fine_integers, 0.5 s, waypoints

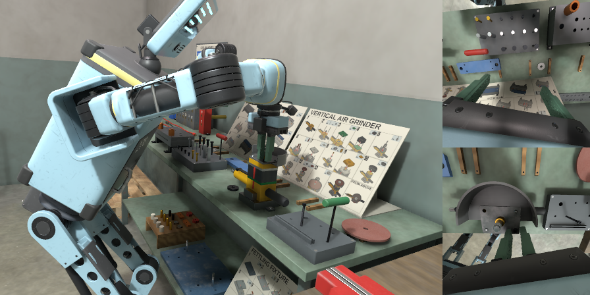R 489 -120 162, 1 -2 -100, 70 -71 2, 18. L 347 386 255, 2 1 -100, -21 98 0, 106. Base. Camera 379 -1048 407, -2 97 -24, 100 3 7
48864,-11953,16206,28929,11813,-5,1758,34705,38620,25515,-3303,31079,73,10581,0,0,0

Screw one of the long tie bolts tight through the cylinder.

48856,-11985,16220,17716,25763,-154,1758,34689,38631,25532,-3304,31081,75,10581,3,2,0
